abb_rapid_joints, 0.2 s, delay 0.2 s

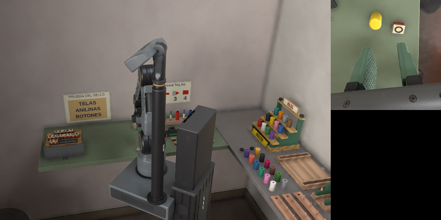R joints 49 4 137 1 40 91, 257 -224 123, 0 1 -100, -63 77 1, 33. Torso joints 526. Base. Camera -564 1139 1095, 39 -79 -47, -89 -45 3
MoveAbsJ [49.1,4.2,136.7,1.0,39.5,90.8], vmax, fine, tool0;
g_MoveTo 33.1;
Set_torso [526.4];
Set_base [0.0,0.0,0.0];

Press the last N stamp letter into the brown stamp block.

MoveAbsJ [71.4,7.2,133.3,0.4,40.0,69.5], vmax, fine, tool0;
